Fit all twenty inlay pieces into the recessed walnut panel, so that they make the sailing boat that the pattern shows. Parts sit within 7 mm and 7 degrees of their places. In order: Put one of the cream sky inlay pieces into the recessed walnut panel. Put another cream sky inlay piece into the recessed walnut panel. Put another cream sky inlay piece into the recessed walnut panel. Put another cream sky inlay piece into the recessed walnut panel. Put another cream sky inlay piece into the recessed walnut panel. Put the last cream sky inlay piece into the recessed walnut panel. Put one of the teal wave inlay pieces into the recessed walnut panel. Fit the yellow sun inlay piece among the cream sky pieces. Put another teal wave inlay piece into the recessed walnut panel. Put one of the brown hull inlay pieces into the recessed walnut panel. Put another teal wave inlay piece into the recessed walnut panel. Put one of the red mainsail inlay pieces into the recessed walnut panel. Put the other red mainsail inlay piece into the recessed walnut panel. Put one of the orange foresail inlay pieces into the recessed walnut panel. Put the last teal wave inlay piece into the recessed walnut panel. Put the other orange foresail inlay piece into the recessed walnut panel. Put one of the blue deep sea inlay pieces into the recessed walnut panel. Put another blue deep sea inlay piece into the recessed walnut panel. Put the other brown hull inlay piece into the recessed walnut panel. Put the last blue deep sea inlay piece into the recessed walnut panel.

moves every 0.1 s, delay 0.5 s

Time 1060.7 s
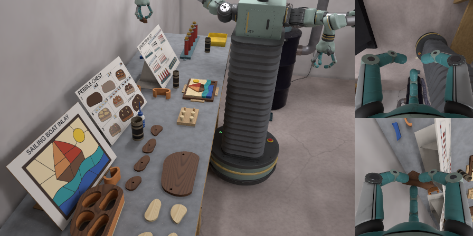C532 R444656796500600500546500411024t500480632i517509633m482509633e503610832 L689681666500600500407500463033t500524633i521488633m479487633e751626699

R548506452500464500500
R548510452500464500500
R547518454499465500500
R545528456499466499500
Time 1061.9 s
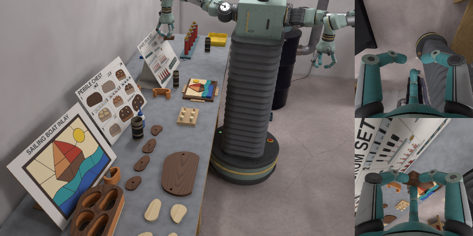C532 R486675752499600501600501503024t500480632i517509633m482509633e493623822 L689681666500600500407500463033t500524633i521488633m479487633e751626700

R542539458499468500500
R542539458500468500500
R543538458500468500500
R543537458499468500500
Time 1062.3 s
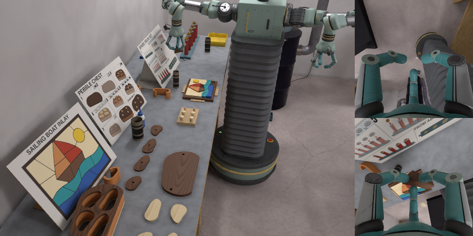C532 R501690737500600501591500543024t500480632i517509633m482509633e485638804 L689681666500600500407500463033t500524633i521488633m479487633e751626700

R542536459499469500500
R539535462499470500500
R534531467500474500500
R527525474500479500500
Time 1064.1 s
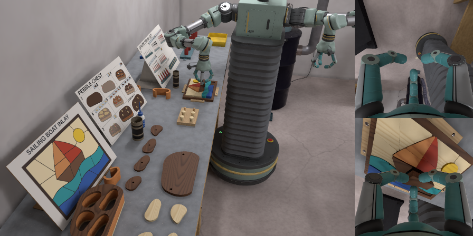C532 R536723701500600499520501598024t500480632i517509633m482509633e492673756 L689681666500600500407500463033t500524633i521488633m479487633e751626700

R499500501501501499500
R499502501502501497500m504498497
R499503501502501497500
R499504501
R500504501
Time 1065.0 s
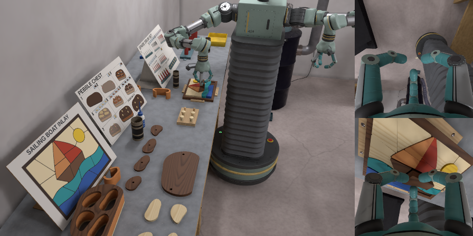C532 R535724701503600501522498598024t500480632i517509633m482509632e492674757 L689681666500600500407500463033t500524633i521488633m479487633e751626700

hold
R500501501m504499498
R500504501
R501507501
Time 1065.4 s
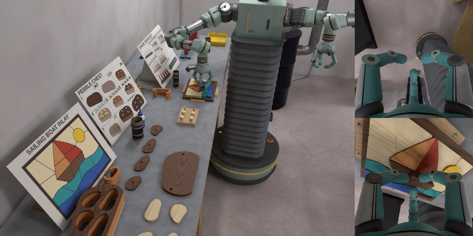C532 R535726701503600501521498598024t500480632i517509633m482509632e492675757 L689681666500600500407500463033t500524633i521488633m479487633e751626700

R501508501
R501506501
hold
hold
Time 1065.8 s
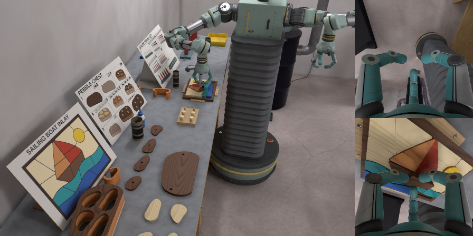C532 R535727701503600501522498598024t500480632i517509633m482509632e492675757 L689681666500600500407500463033t500524633i521488633m479487633e751626700

hold
Rt500500501i497500499m503499499
Rt500500501i499500500m501500500
Rt500499500i501500500m499500500
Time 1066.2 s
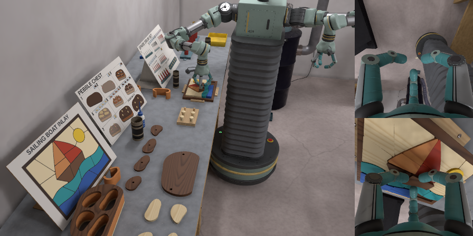C532 R535729701503600501521498598024t500480632i517509633m482509632e493676758 L689681666500600500407500463033t500524633i521488633m479487633e751626700

Rt500498499i502501500m498501500
Rt500497499
Rt500498500i502502500m498502500
hold
R500496501
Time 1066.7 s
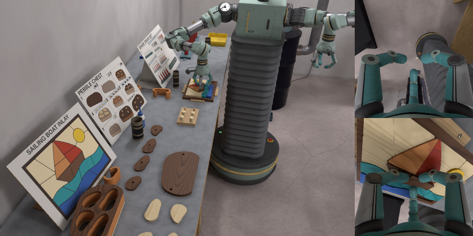C532 R535729701503600501521498598024t500480633i517510633m482509633e493676758 L689681666500600500407500463033t500524633i521488633m479487633e751626700

R500494501
R500492501
R500491502
R500493502
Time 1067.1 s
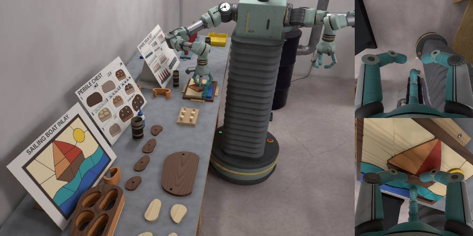C532 R535729701503600501521498598030t500477632i520511633m480511633e493676758 L689681666500600500407500463033t500524633i521488633m479487633e751626700

hold
hold
hold
R499490501499500501500
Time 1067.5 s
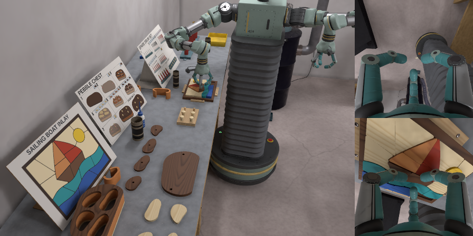C532 R535727701503600501522498598030t500477632i520512633m480511633e492675757 L689681666500600500407500463033t500524633i521488633m479487633e751626700

R498480504499499502500
R491467515499497502500
R482459528499494502500
R472454542500491501500
R466454550500489500500
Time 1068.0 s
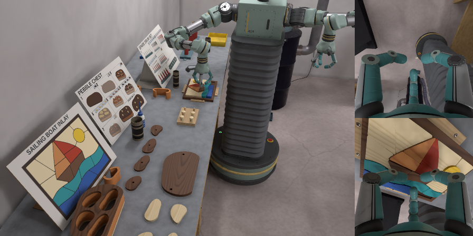C532 R535726701503600501521498598030t500477632i520512633m480511633e492675757 L689681666500600500407500463033t500524633i521488633m479487633e751626700

R463455555501488499500
R462455556500487500500
R463455556500487500500
R463455556500487500500
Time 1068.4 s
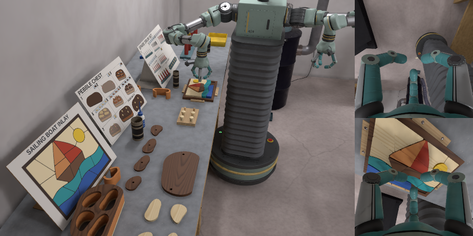C532 R531714707500600500517500599030t500477632i520512633m480511633e487665765 L689681666500600500407500463033t500524633i521488633m479487633e751626700

R463457558501487500500
R463459560501487500500
R463462561501486500500
R463463561500485500500
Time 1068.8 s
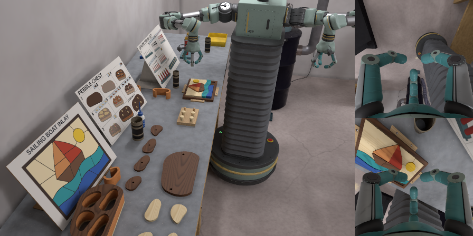C532 R516696729500600499499501600030t500477632i520512633m480511633e482648790 L689681666500600500407500463033t500524633i521488633m479487633e751626700

R463463562500485500500e542463561
R464463562500485500500e543468552
R464463562501485500500e542469542
R463465562501484501500e541469534
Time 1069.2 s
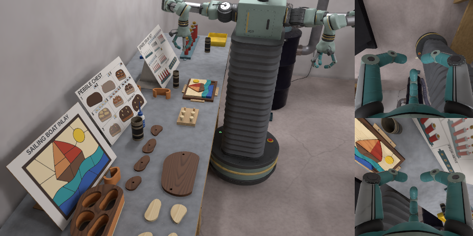C532 R504683747500600500485500599030t500477632i520512633m480511633e490630819 L689681666500600500407500463033t500524633i521488633m479487633e751626700

R461469562501485501500e538471526
R459475563501486501500e533474519
R456483564500487500500e525480512
R453489565501488500500e516484506
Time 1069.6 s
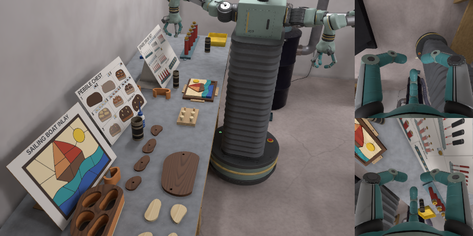C532 R489669772501600500465501594030t500477632i520512633m480511633e506617840 L689681666500600500407500463033t500524633i521488633m479487633e751626699

R452494565501488500500e507489500
R452498565501489501500e499494496
R454507564
R457518562501496501500
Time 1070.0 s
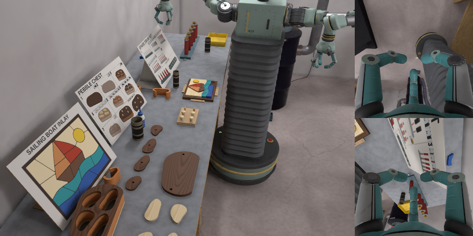C532 R474659794501600500449501586030t500477632i520512633m480511633e518608848 L689681666500600500407500463033t500524633i521488633m479487633e751626699

R463535553
R468551540
R477565523e482543502
R484574510e483548503
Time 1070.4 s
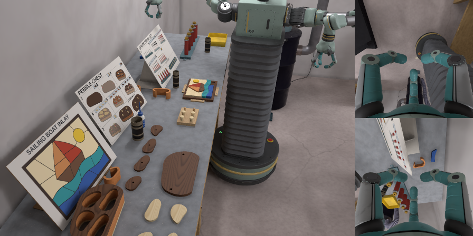C532 R459658815501600499440501580030t500477632i520512633m480511633e520605848 L689681666500600500407500463033t500524633i521488633m479487633e751626699

R490579502e488550504
R494579500
R497576499
R499572500
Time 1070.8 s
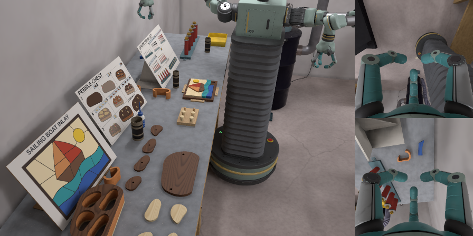C532 R446671833501600500438501579030t500477632i520512633m480511633e513615847 L689681666500600500407500463033t500524633i521488633m479487633e751626699

R499562500e493537496
R499550501
R499534500
R500520501
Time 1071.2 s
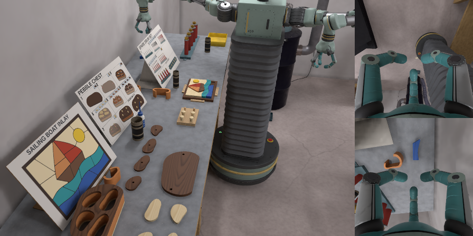C532 R441700834501600500438500578030t500477632i520512633m480511633e509632847 L689681666500600500407500463033t500524633i521488633m479487633e750626699

R501509500
hold
hold
hold
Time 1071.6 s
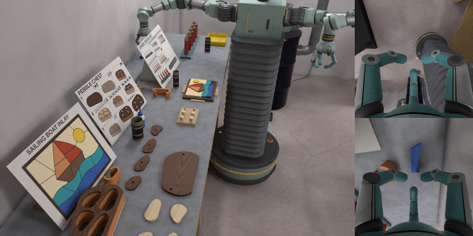C532 R441722834501600500438500578030t500477632i520512633m480511633e506644845 L689681666500600500407500463033t500524633i521488633m479487633e751626699

hold
hold
R502498501
hold
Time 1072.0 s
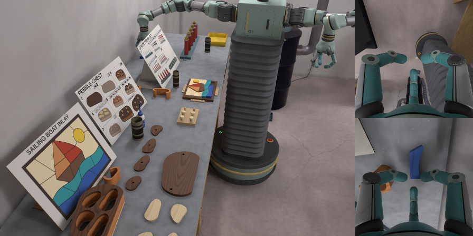C532 R441726834500600500438500578030t500477632i520512633m480511633e506645845 L689681666500600500407500463033t500524633i521488633m479487633e751626699

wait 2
R501501501
R500504501
R500508500
R500509500
R501510500
R501510501
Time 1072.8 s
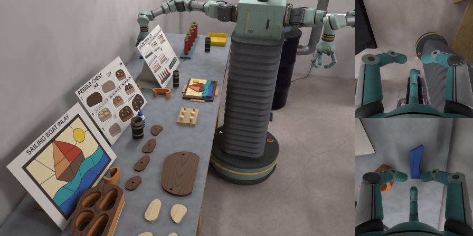C532 R441726834500600500438500578030t500477632i520512633m480511633e506645845 L689681666500600500407500463033t500524633i521488633m479487633e750626699

R501508501
R501505501
R501502501
hold
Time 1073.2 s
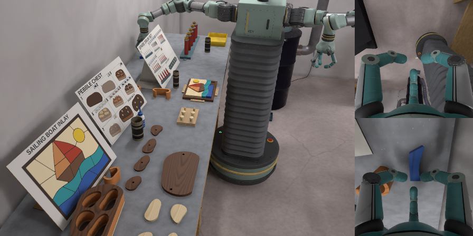C532 R441729834500600501438500578030t500477632i520512633m480511633e506647844 L689681666500600500407500463033t500524633i521488633m479487633e750626699

hold
hold
Rt500506500i496497500m505498500
hold
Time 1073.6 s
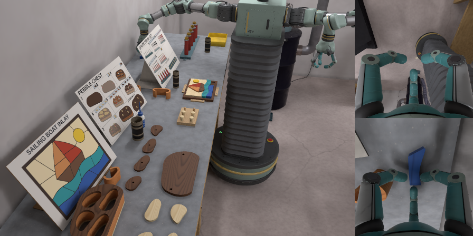C532 R441733834500600500438500578030t500477632i520512633m480511633e505648844 L689681666500600500407500463033t500524633i521488633m479487633e750626699

Rt500505500i495497500m505498500
Rt500499499i499500499m501499499
Rt500501498i496498497m503498498
Rm502498498
R501496501
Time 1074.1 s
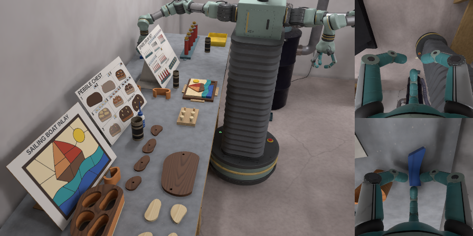C532 R440733834500600500438500578024t500481633i518510633m482510633e505649844 L689681666500600500407500463033t500524633i521488633m479487633e750626699

R501490501499499500500i497497498m502499499
R502480501
R503468501t500503499e505485507
R504461500e508481509
R504461499
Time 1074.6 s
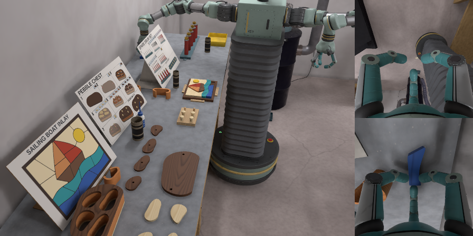C532 R440733834500600500438500578023t500480632i517510633m483509632e505648844 L689681666500600500407500463033t500524633i521488633m479487633e750626699

R504468499
R504478500
R503487500
hold
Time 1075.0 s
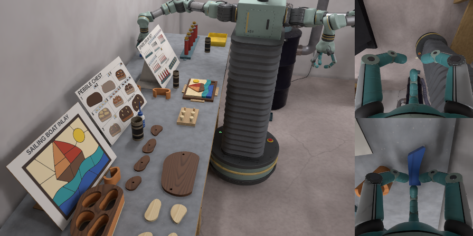C532 R441725834500600500437500578023t500480633i517510633m484509632e507644846 L689681666500600500407500463033t500524633i521488633m479487633e750626699

hold
R501498501
hold
hold
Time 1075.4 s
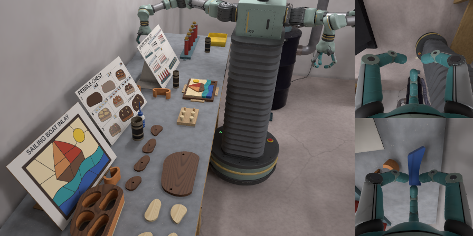C532 R442715834500600500437500578023t500480633i517510633m484509632e509638848 L689681666500600500407500463033t500524633i521488633m479487633e750626699

R501496501 L501497501
R501490501e501492501 L501490501e500491500
R501481501e501483501 L501481501e500482500
R501472501e501474501 L501472500e500474500
R501468501e500471500 L502469501e499472500
R501472500i498496498m501500500e500474500 L502472501e499474500
